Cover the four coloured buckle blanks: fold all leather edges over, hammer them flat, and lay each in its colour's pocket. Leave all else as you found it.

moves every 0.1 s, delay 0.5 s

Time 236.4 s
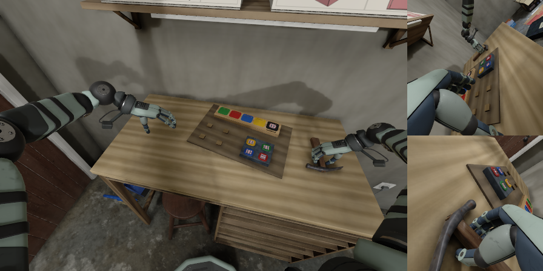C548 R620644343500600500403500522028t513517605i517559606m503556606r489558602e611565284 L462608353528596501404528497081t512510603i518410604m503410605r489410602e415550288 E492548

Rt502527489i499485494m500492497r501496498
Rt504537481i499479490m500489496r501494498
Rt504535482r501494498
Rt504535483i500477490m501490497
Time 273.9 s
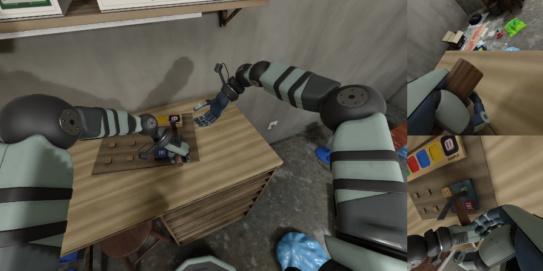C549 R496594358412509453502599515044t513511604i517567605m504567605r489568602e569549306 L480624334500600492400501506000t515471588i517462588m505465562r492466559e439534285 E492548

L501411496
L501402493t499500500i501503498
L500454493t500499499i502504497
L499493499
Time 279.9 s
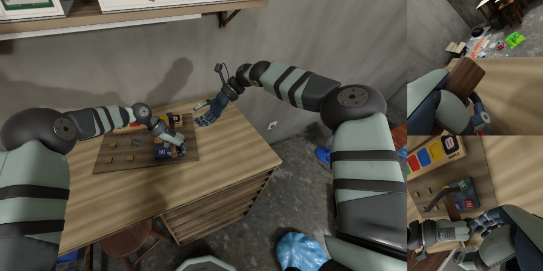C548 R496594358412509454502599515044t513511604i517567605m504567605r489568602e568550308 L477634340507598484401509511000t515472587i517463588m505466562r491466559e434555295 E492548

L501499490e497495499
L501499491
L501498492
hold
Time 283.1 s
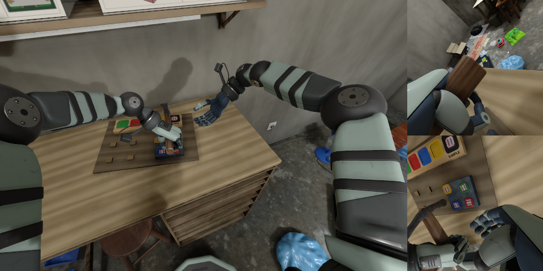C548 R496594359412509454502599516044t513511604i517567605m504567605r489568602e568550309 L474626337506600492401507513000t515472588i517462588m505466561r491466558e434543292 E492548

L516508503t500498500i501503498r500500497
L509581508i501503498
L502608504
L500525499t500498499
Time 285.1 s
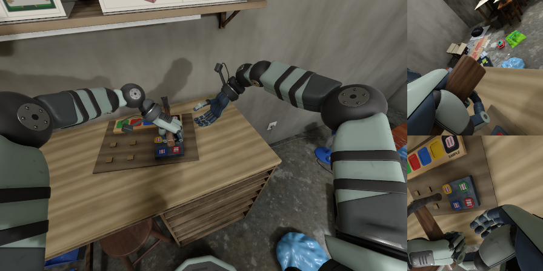C548 R496594359412509454502599516044t513511604i517567605m504567605r489568602e568550309 L475614341506599490401507513000t515471588i517462588m505466561r491466558e432542291 E492548

L503564485507503501500
L501611496
L499567500
L499458500
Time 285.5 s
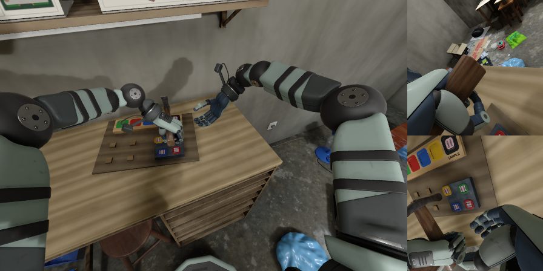C548 R496594358412509454502599515044t513511604i517567605m504567605r489568602e568550308 L476614339506599491401508514000t515471588i517462588m505466561r491466558e433540289 E492548

L498393499500499500500t500501500i501502498r500500497
L495418497497500499500t499500499i501503497r500500496
L490482501494500499500
L491563506t500499500
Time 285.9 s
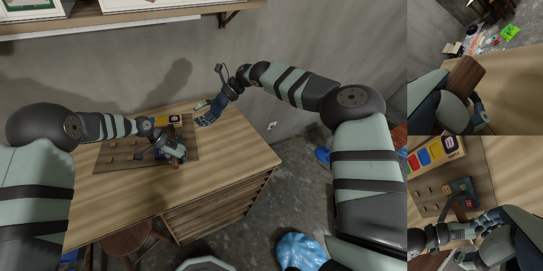C549 R496594358412509454502599515044t513511604i517567605m504567605r489568602e568550307 L477644335506600495402506517000t515471588i517462588m505466562r491466557e438552295 E492548

L495611506498500500500i501503498
L499547500
L501437497
L506393496t500501500i501502498r500500497
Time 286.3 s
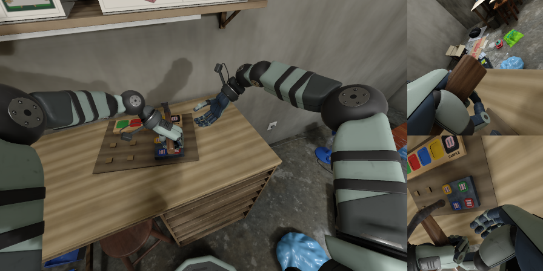C548 R496593359412509454502599516044t513511604i517567605m504567605r489568602e568550310 L474617337506599492402508516000t515472587i517462588m505466561r491466558e432540291 E492548

L515434496t500499499i502504497r500500497
L516508502i501503498r500500497
L510581506i501503498
L503608504
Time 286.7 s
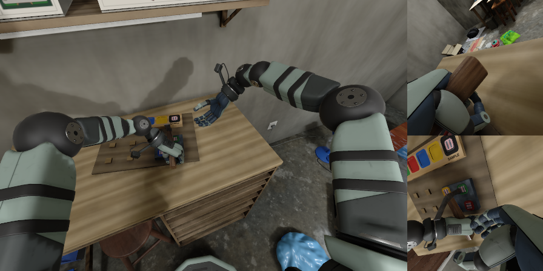C549 R496594358412509453502599515044t513511604i517567605m504567605r489568602e568550306 L474630336507599489402509516000t515472588i517462588m505466562r491466559e434547291 E492548

L499525499
L499419497
L496397499501500500500t499500500i501502498
L490443505499500500500t499498499i501504497r500500497
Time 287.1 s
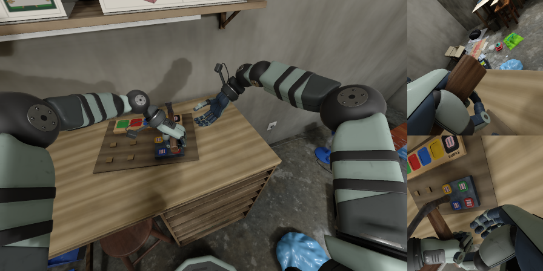C548 R496594359412509454502599516044t513511604i517567605m504567605r489568602e567550309 L479629339506599489402508516000t515472587i517462588m505466561r491466558e436549295 E492548

L487526511t499499500i501503498r500500497
L492600511r500500497
L498589502t500499499i501503497e503553517
L500484497i501504497e493487495
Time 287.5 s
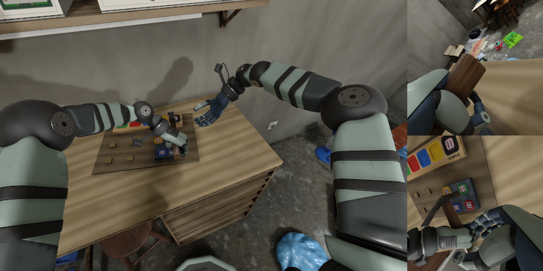C548 R496594358412509453502599516044t513511604i517567605m504567605r489568602e568550308 L479617338507599490402508516000t515472587i517462588m505466561r491466557e434542291 E492548

L500400495t500500499i501503498
L501413494i501503498r500500497
L501466495t500499500r500500497
hold
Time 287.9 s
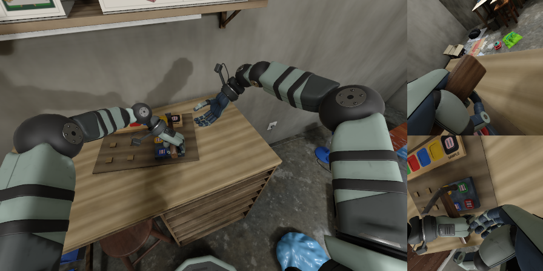C549 R496595358412509454502599515044t513511604i517567605m504567605r489568602e568550306 L476640341507599486402509516000t515472588i517462588m505466561r491466557e434561295 E492548

Lr500500497
Li501503497
L500497497
hold
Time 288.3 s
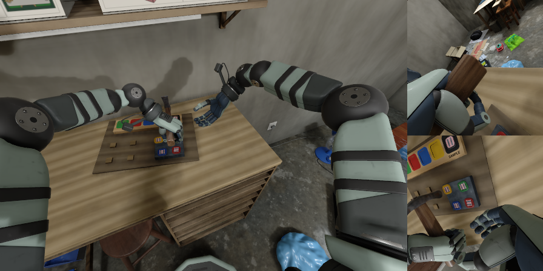C548 R496593359412509454502599516044t513511604i517567605m504567605r489568602e568550309 L476613342507599488402509516000t515472588i517463588m505466561r491466558e430544292 E492548

hold
hold
hold
hold
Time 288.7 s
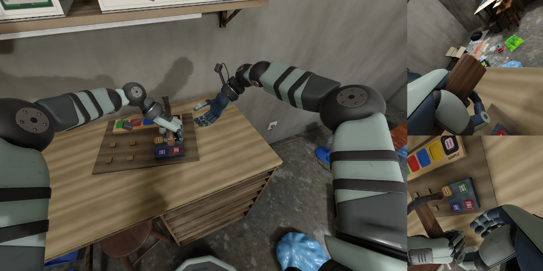C548 R496594358412509453502599515044t513511604i517567605m504567605r489568602e568550308 L476614341507599487402509516000t515471588i517462588m505466561r491466558e430545291 E492548

hold
L503503488506501501500
L505517480510502501500
L504563485508501501500
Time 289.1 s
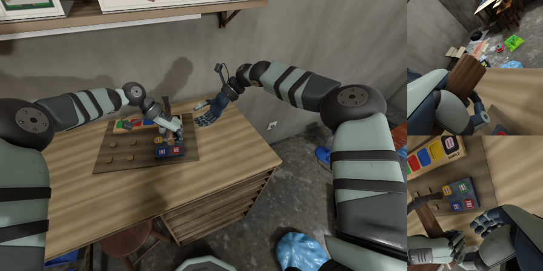C548 R496594358412509454502599515044t513511604i517567605m504567605r489568602e568550308 L476614341507599487402509516000t515471588i517462588m505466561r491466558e430545291 E492548

L500610495
L499567499
L499459500
L498393499501500500500t500501500i501502498r500500497
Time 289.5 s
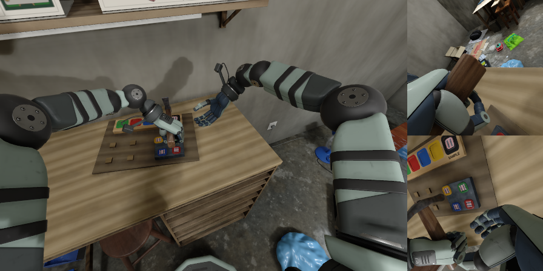C548 R496594358412509454502599515044t513511604i517567605m504567605r489568602e568550308 L477620337506600495402507518000t515471588i517462588m505466561r491466558e433539289 E492548

L494418497497500500500t499500499i501503497r500500496
L490482501494500500500i501503498
L491563506495500499500i501503498
L496611506t500499500
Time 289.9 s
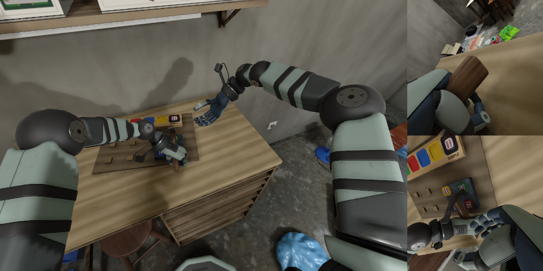C549 R496594358412509454502599515044t513511604i517567605m504567605r489568602e568550306 L477635336506600495402507518000t515471588i517462588m505466562r491466559e437547292 E492548

L499548500
L501437497t500498500
L505393496t499500500i501502498r500500497
L515433497t500498499i501504497r500500497
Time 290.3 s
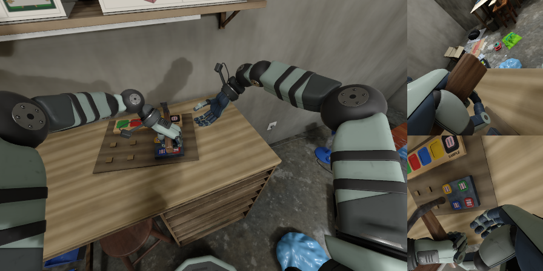C548 R496593359412509454502599516044t513511604i517567605m504567605r489568602e568550309 L474625339507599490402508518000t515472587i517463588m505466561r491466558e432547294 E492548

L517508502t500499499i501503497r500500497
L510581506
L502607504
L499525499
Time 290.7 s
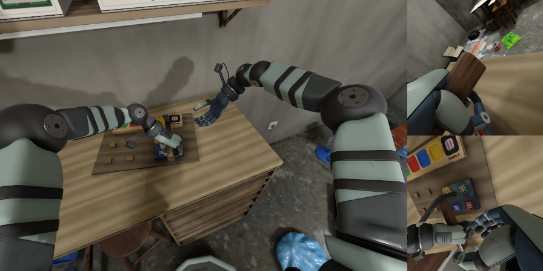C548 R496593358412509453502599516044t513511604i517567605m504567605r489568602e568550308 L475615338507599490402509518000t515472588i517462588m505466561r491466558e431543291 E492548

L499419497
L496396499501500501500t500499500i501503498
L489445504499500501500t500498499i501504497r500500497
L487526510t500499500
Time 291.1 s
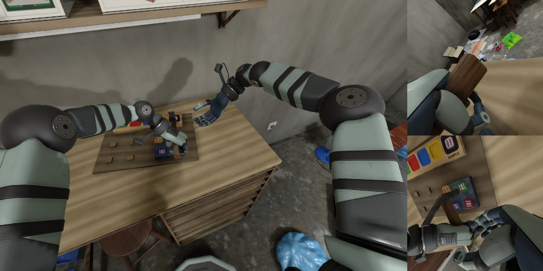C549 R496594358412509454502599515044t513511604i517567605m504567605r489568602e568550307 L479644338507599488402509518000t515472587i517462588m505466562r491466557e436558296 E492548

L492601510e504566522
L498590503e503554517
L500484498t500499499e494489497
L501400496i501503498r500500497
